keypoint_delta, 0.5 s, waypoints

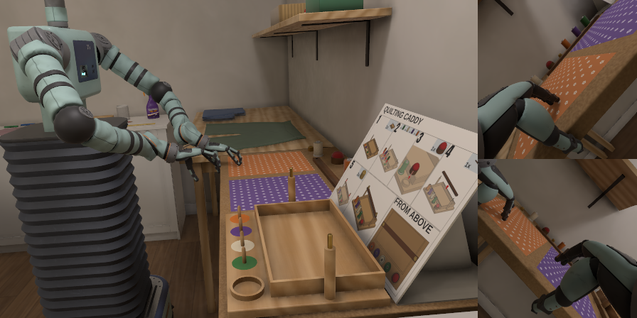R -131 379 1152, 48 87 8, 86 -49 14, 71, tips 13 -2 105, 17 80 107, 3 83 105. L -68 427 1338, 34 94 -2, -94 34 7, 72, tips 13 1 105, 18 -81 107, 3 -86 105. Base. Camera 424, -2 29 96, 100 7 0

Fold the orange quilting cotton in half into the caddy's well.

R500516502505497499497501497t500503500i500502499m500496500 L482506499498502501506498500t500504499i501495498m500503500 B500500500
